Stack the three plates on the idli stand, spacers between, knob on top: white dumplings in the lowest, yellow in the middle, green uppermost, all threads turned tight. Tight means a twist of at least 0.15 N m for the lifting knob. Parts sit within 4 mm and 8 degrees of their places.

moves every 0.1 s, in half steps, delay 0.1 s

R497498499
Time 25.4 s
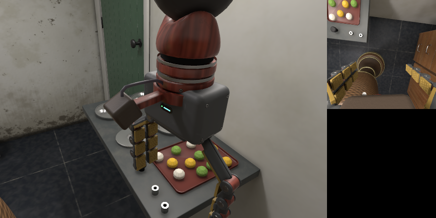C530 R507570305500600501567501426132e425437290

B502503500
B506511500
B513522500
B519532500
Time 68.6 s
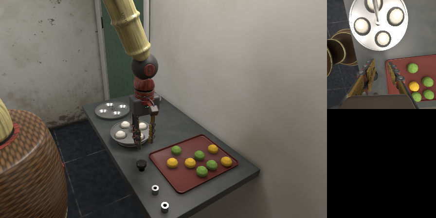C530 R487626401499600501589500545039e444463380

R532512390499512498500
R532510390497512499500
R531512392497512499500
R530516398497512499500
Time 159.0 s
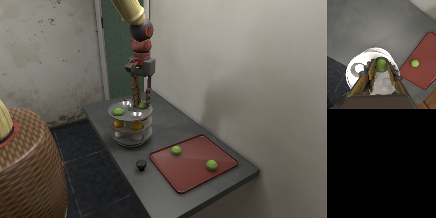C530 R480604442500600500592500461039e429456394

hold
hold
R499494498
R501474497
R502452496500500500503
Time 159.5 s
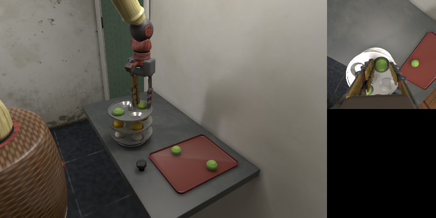C530 R480604442500600500592500461045e429456394

R513436487
R527438475
R550472457
R567514445
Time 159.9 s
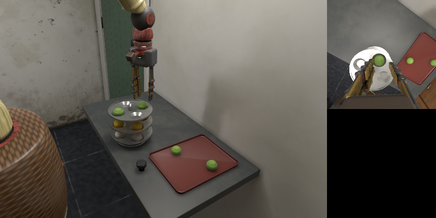C530 R484592439500600500592500461045e427451388

R575544440
R574550441
R569552442
R566556441
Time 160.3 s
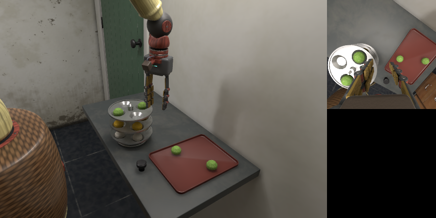C530 R499601427499600500592501461048e439457386

R563564446
R557572452
R546580462
R534582472
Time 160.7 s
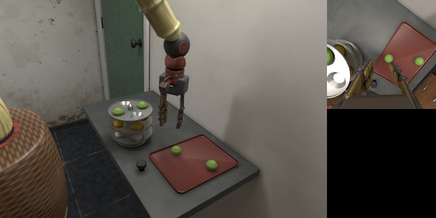C530 R512615417499600500592501461048e452467385

R518572483
R506554491
R501528497
R496508498
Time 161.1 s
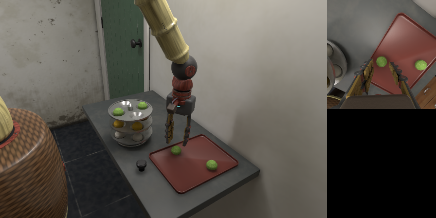C530 R516629413499600500592501461048e459476387

hold
hold
R498498501
hold
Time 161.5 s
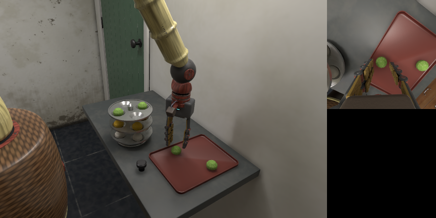C530 R516629413500600500592500461048e459475387

R497498502
hold
hold
hold
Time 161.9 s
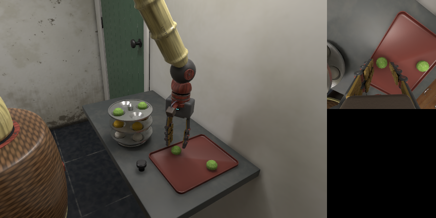C530 R516630414500600500592500461048e459476387

R499512498
R498526497
R498530497
R499522498502498499481
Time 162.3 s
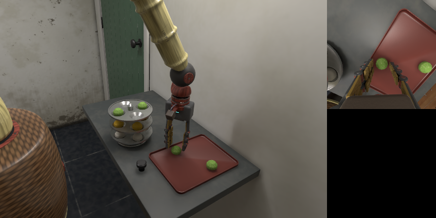C530 R516634413499600500592500461048e461479388

R497510499
R497502499500500500500
hold
hold
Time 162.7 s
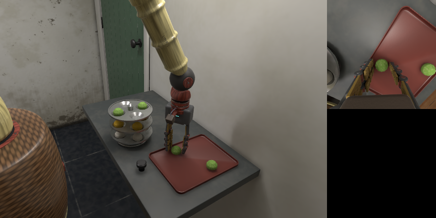C530 R516636413500600500592500461045e461480388

R497498499
hold
hold
hold
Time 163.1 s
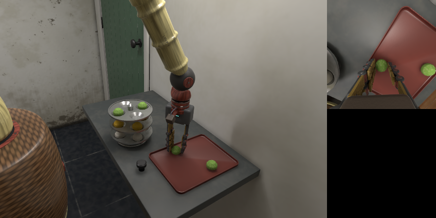C530 R516636413500600500592500461035e461480388

hold
hold
hold
R497498499500500500496
hold
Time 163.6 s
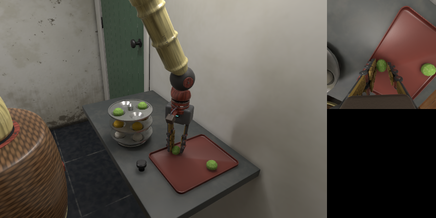C530 R516636413500600500592500461031e461480388

R496496498
hold
hold
hold
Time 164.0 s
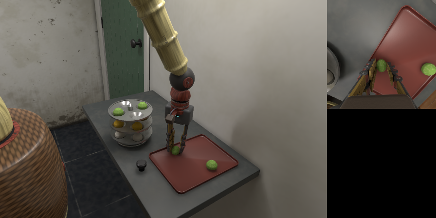C530 R515636413499600500592500461030e461480388

hold
hold
R499474498
R499448498500498500496
R500418500502492499508
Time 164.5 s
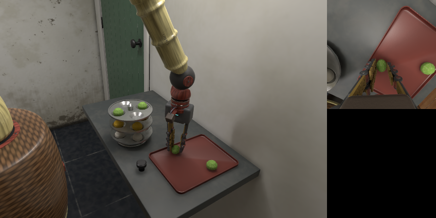C530 R516633413500600500592500461030e461479388

R493404500500486500500
R479400504500482500500
R461406510498480501500
R437422518498480501500
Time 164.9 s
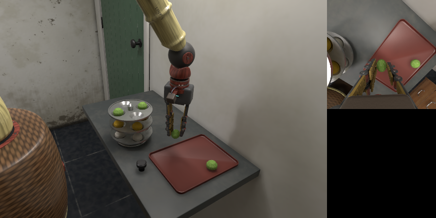C530 R512612414500600500596500473030e449463383

R420434525498480501500
R407444526500480500500
R404448526501478502500
R401456525499478503500
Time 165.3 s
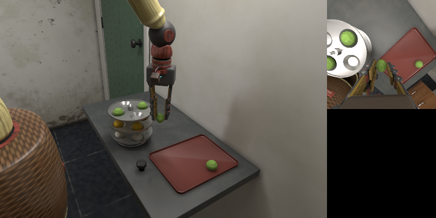C530 R494600419501600500599499487030e433453382

R404466526499480503500
R419492523499480503500
R437516518501482502500
R465530509501488502500
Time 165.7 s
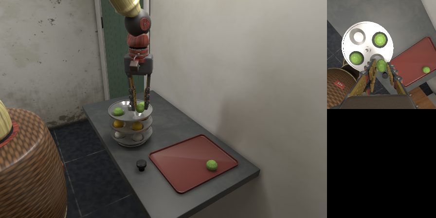C530 R479597424501600499600499500030e424448382

R489528502
R499516498
R501504497
hold
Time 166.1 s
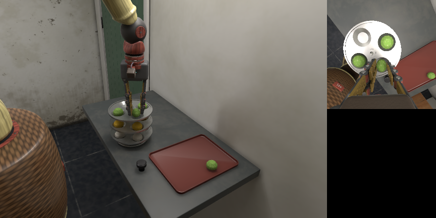C530 R476602425500600500600500504030e425450384

hold
hold
hold
R501496497
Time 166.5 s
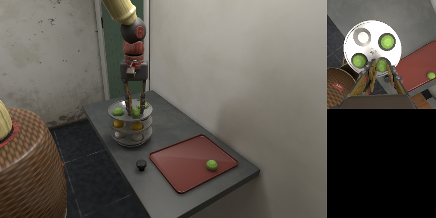C530 R476602425500600500600500504030e425450384

R502496496
hold
hold
hold
R501504497
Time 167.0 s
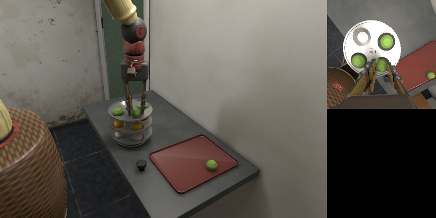C530 R476602425500600500600500504030e425450384

R502510496500500500514
R502508496
hold
hold
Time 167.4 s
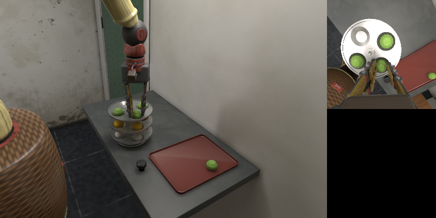C530 R477604425500600500600500504030e426451385

hold
hold
R499498498
hold
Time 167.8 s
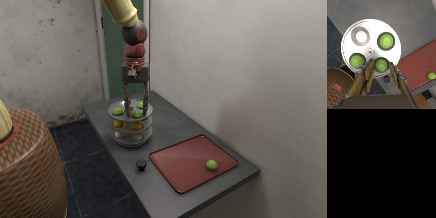C530 R477604425500600500600500504044e426451385

R501494497
R501472497
R504450492500500500504
R523444477500498500500
R548460463
